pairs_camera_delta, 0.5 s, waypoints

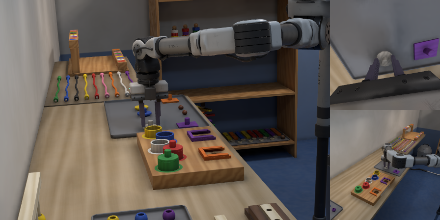R -44 35 1668, 5 97 24, 99 -8 14, 33. Base. Camera 481, -5 -97 -25

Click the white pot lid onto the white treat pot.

position x=+0 y=-4 z=-1 rotation rx=+0.1 ry=+0.4 rz=+0.0 grip=-26 | base forward=+1 left=-1 turn_left=+0.0
